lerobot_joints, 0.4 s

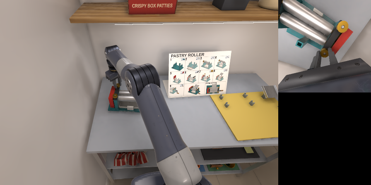R joints -23 65 32 0 83 162, 656 256 134, 0 0 -100, -66 75 0, 25. Torso joints 551. Base. Head -3 46. Camera 23 151 718, 69 -3 -72, -5 -100 0
{"j1.pos": -23.2, "j2.pos": 64.6, "j3.pos": 32.3, "j4.pos": 0.1, "j5.pos": 82.8, "j6.pos": 161.8, "grip.pos": 23, "t1.pos": 551.3, "forward.pos": 0.0, "left.pos": 0.0, "turn_left.pos": 0.0, "pan.pos": -2.7, "tilt.pos": 46.0}

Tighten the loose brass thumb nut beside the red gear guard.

{"j1.pos": -23.1, "j2.pos": 64.6, "j3.pos": 32.2, "j4.pos": 0.1, "j5.pos": 83.0, "j6.pos": 162.2, "grip.pos": 36, "t1.pos": 551.4, "forward.pos": 0.0, "left.pos": 0.1, "turn_left.pos": 0.0, "pan.pos": -2.7, "tilt.pos": 46.0}
